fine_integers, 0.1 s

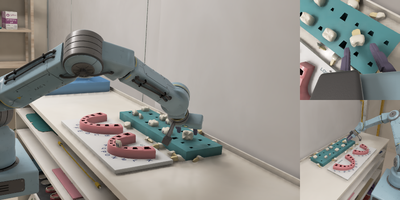R 642 -188 76, 50 49 -71, 70 -71 0, 45. Base. Camera -87 -1200 471, 50 84 -23, 87 -50 6
64231,-18837,7599,-24706,-10115,-10153,4478,0,0,0

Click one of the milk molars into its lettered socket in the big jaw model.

64612,-18457,7099,-24706,-10111,-10146,4478,0,-5,0
